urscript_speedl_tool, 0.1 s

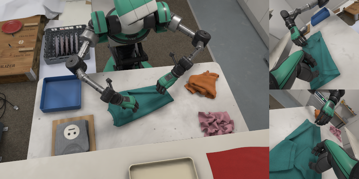R -16 1044 538, 0 100 -1, 98 0 22, 28, tips 15 25 124, 21 68 126, 4 68 125, -13 69 122, -27 71 109. L 183 1023 656, 0 100 0, 90 0 44, 16, tips 15 -31 124, 21 -62 126, 4 -62 126, -13 -62 122, -28 -64 110. Base. Camera 1093, 1 85 53, 100 -2 0

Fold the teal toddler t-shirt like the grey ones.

speedl(in_tool([0.062, -0.047, -0.002, 0.00, 0.00, 0.00]), a=5) # right
rq_move(165) # right
set_thumb([0.000, 0.000, 0.000]) # right
set_index([0.000, 0.000, 0.000]) # right
set_middle([0.000, 0.000, 0.000]) # right
set_ring([0.000, 0.000, 0.000]) # right
set_little([0.000, 0.000, 0.000]) # right
speedl(in_tool([0.000, 0.000, 0.000, 0.00, 0.00, 0.00]), a=5) # left
rq_move(214) # left
set_thumb([0.000, 0.000, 0.000]) # left
set_index([0.000, 0.000, 0.000]) # left
set_middle([0.000, 0.000, 0.000]) # left
set_ring([0.000, 0.000, 0.000]) # left
set_little([0.000, 0.000, 0.000]) # left
set_base([0.000, 0.000, 0.00])
